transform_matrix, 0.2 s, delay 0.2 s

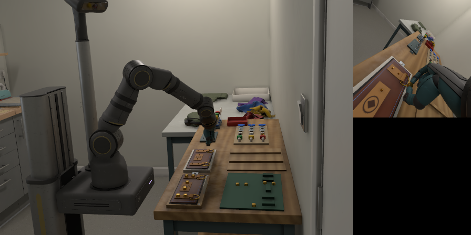R 390 315 53, 1 0 -100, 10 99 0, 3, tips 15 27 90, 15 49 91, 5 37 57. Base. Camera 585 -1309 546, -19 96 -22, 98 19 -6
matrix: -0.995 0.102 0.007 0.390 0.102 0.995 -0.002 0.315 -0.008 -0.001 -1.000 0.053; gripper: 0.003; thumb: 0.015 0.027 0.090; index: 0.015 0.049 0.091; middle: 0.005 0.037 0.057
base: 0.000 0.000 0.000

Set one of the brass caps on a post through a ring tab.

matrix: -1.000 -0.003 0.002 0.361 -0.003 1.000 0.005 0.348 -0.002 0.005 -1.000 0.034; gripper: 0.000; thumb: 0.015 0.029 0.089; index: 0.016 0.046 0.091; middle: 0.005 0.037 0.058
